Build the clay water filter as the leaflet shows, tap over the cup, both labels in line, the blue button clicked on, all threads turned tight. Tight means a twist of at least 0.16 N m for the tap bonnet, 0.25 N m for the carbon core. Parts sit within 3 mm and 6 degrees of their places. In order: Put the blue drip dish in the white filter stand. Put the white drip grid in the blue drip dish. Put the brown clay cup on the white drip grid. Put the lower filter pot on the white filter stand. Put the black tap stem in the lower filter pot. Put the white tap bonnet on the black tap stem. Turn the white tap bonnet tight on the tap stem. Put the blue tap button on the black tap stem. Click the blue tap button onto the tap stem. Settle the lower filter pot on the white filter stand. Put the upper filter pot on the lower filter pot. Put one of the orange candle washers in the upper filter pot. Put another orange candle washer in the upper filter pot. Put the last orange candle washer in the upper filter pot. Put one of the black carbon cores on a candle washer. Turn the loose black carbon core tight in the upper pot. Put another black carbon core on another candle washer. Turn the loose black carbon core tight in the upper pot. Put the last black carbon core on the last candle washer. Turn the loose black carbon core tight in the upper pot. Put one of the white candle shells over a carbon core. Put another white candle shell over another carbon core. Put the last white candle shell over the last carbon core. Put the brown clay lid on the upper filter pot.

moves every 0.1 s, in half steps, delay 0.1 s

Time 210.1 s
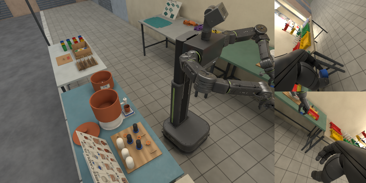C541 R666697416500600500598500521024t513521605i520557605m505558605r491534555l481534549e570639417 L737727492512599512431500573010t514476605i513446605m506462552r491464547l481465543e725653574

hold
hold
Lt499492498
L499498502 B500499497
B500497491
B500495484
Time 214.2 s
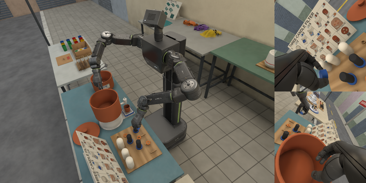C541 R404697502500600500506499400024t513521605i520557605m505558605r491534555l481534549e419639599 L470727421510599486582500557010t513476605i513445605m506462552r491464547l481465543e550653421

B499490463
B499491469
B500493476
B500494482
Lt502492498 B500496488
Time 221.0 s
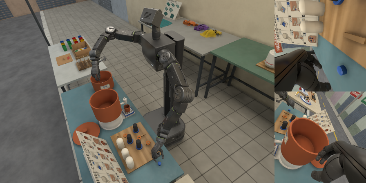C541 R397697525500600500493500400024t513521605i520557605m505558605r491534555l481534549e424639617 L506767379526571435593501538024t512486605i513435605m506464562r492466555l482468549e550669427

Lr500501501
hold
Li500499500
L502498501t500505501i501493501m499499510l500500501
Lt500514501i503484501m498489528
Lt500521499i505481500m499465540
Lt501519498i505483498m500453532
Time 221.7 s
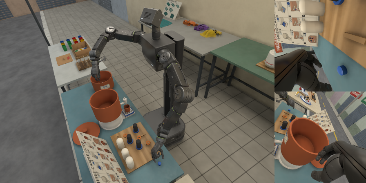C541 R397697525500600500493500400024t513521605i520557605m505558605r491534555l481534549e424639617 L506767379526571435593501538033t512492606i514428607m505463574r492466556l482468550e550669427

Li504490497m501458515
Lm502475502
hold
hold
hold
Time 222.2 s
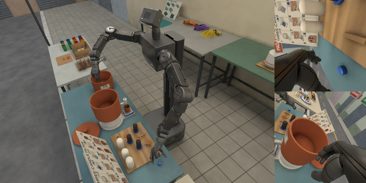C541 R397697525500600500493500400024t513521605i520557605m505558605r491534555l481534549e424639617 L506767379526571435593501538081t513510603i519414605m505412605r492466556l482468550e550669427

hold
L502498501509492508500t500496501i501500500m500502500
L500498500518484516500t499489501i501505500m500507500
L501498498527476521500t499484501i500510500m500513500
L501498498528474522500t500487500i500508499m500513500
L503498499528472522500t500489500m500512500
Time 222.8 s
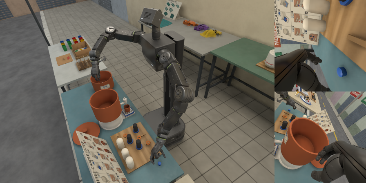C541 R396697525500600500493500400024t513521605i520557605m505558605r491534555l481534549e424639617 L506768379525578443590504544069t513501605i520420607m506417605r492466556l482468550e551668427

L503498499528472522500t500494500i500506499m500512500
L503498499528472522500t500493500i500511500m500507500
L501498498527472524500t500495500i500505500m500505500
L501498498527472524500i500505500m500503500
L503500499527474524500i500501500m500502500
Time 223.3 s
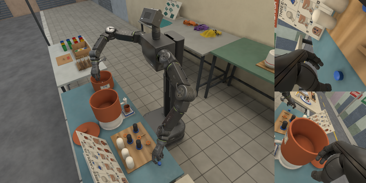C541 R397697525500600500493500400024t513521605i520557605m505558605r491534555l481534549e424639617 L506768379520592465578506563043t513488604i520433605m506433605r492466556l482468550e552666427

L504500498528474522500t500492499i500505499m500505499r500500498l501499499
L504500498528474522500t500499500i500501500m500501500r500500499
L506500499528472522500t501491498i500505499m500505499r500500499
L506502499527474521500t500503500i500500501m500498500r500500501l500500501
L503512499522478518500
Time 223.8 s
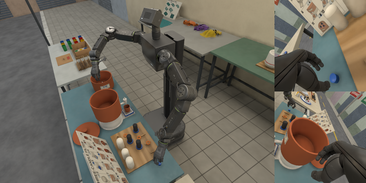C541 R397697525500600500493500400024t513521605i520557605m505558605r491534555l481534549e424639617 L506769379509599488563504578034t513483604i520436605m506437605r492466555l482467549e553666427

L502520501515484514500i500498500m500497501
L502518501509490508500
L502512504
hold
hold
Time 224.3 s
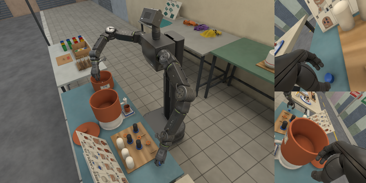C541 R396697525500600500493500400024t513521605i520557605m505558605r491534555l481534549e424639617 L506772379500600500553500585037t513485604i520436605m506435605r492466556l482467550e552668427

hold
L502512497
L501524494
L501534494
L501532498e475528503
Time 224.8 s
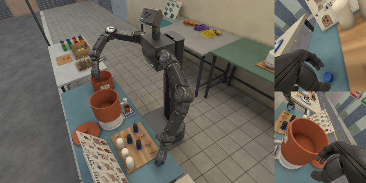C541 R397697525500600500493500400024t513521605i520557605m505558605r491534555l481534549e424639617 L507775378500600500553500585038t513485604i520435605m506435605r492466556l482467550e551670428

L502526501e483526504
L502518504e486518503
hold
hold
hold
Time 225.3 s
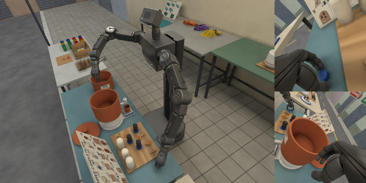C541 R397697525500600500493500400024t513521605i520557605m505558605r491534555l481534549e424639617 L507780378500600500553500585038t513485604i520435605m506435605r492466556l482467550e548674428

hold
Lt500497500i500502500m500503500
Lt500492500i500507500m500509500
Lt500489500i500511500m500512500
Lt500499500i500500501m500501499
Lt500494499i500502500m500502499r500500499l500500499
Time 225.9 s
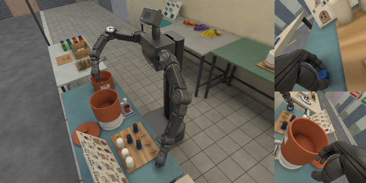C541 R397697525500600500493500400024t513521605i520557605m505558605r491534555l481534549e424639617 L507780378500600500553500585022t513478604i520443605m506444606r492466556l482467550e548674428

Lt500502500i500503500m500501500
Lt500498500i500504499m500503500
Lt501495499i500504499m499504499r500500499l500500499
Lt501488497i499505498m499505498r500500497l500500498
Ll501500498
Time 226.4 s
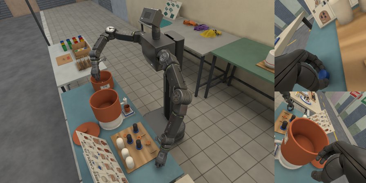C541 R397697525500600500493500400024t513521605i520557605m505558605r491534555l481534549e424639617 L507780378500600500553500585019t513477604i520445605m505445605r492466554l482467549e548674428

R502500501t500497500i500503500m500503500 L500494504t501489497i499506499m500506498l501499498
R503502495498494503500t500495500i500505500m500505500 L491466518500504500500r500500498l501499498
R503506488499488506500t500496500 L482440536500508500500t500490497r500500498
R503508483498482511500 L469430568500514500500m500506498r500500498l500500498
R503510480498480511500 L459438597500520500500r500500498l500500498
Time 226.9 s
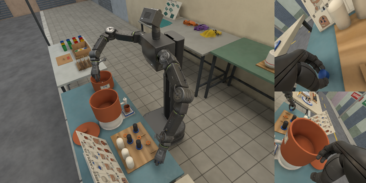C541 R397697524498600499497499400032t512517605i520562605m505562605r491534555l481534549e423640616 L505774381500600500555500583018t513476604i520446605m505445605r492466551l482466546e550670428

R504508479498480511500 L449448616500522500500
R502508478498480511500 L444450623500524500500
R504508479498480511500 L443452622500524500500r500499498l500499498
R502510478498480511500 L443452622502524501500
R504510479496480510500 L443452622502526501500
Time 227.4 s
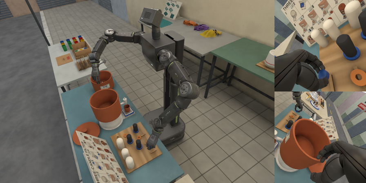C541 R397699519491600497511498401033t512517605i520562605m505562605r491534555l481534549e422643612 L494763404500600499568500573018t513476604i520446605m505445605r492466548l482465544e557662428

R504510479495480511500 L442452624502526501500
R503508480495482511500 L443452622502526501500r499499500
R504508479497482512500 L444452623500524500500
R504508479498482511500 L444452623500524500500
R504510479498480511500 L444452623500524500500
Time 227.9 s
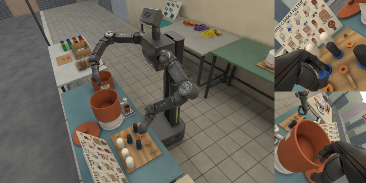C541 R397701514484598493525498403033t512517605i520562605m505562605r491534555l481534549e421646608 L482754430500600499580500560018t513476604i520446605m505445605r491465547l482465543e557661428

R503510480498480511500 L444452620502524501500e449514492
R504510479498480511500 L444454620502524501500e434516492
R504514479498480511500 L444454620500524500500e425516491
R504520479496482510500 L443452622500524500500e414518494
R502526482496484510500 L444452623500524500500
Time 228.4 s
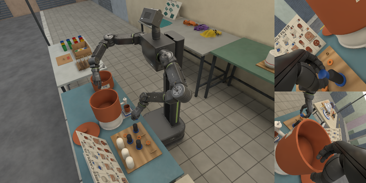C541 R397704508478597490539499408033t512517605i520562605m505562605r491534555l481534549e420649603 L469744455500600499589500546018t513476604i520446605m505445605r491465547l482465543e546664426

R501532487497486508500 L445452622502524501500
R503534492e499518483 L445452622500524500500
R502534497e499514487 L444452620500524500500
R503532499499498502500 L443454622500524500500
R502530501 L444454620502524501500t499489497i499506498r500499499e375504535
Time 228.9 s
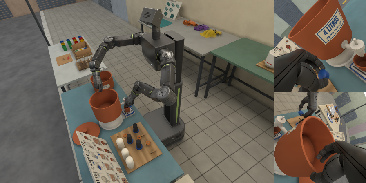C541 R397711506475596487546500411033t512517605i520562605m505562605r491534555l481534549e420653599 L457734480500600499596500530018t513476604i520446605m505445605r491465547l482465543e525668427

R502524501 L450456615503524499500e379492542
R502522504 L454462603500522500500e385474544
R503520502 L466482578500516500500e406468541
R503516502 L477500552500510500500e433472531
R502510501 L490508527e463480517
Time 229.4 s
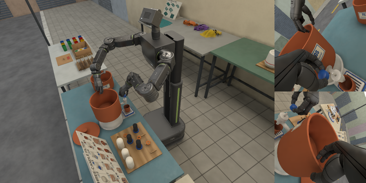C541 R397716506475596486547500412033t512517605i520562605m505562605r491534555l481534549e420656599 L447727501500600499599500515017t511476604i519446605m505445605r491464547l482465543e500666435

hold
hold
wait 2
R502500501
Rt500504500i500498500m500497500l501499501
R501500503t500506500i500496500m500495500
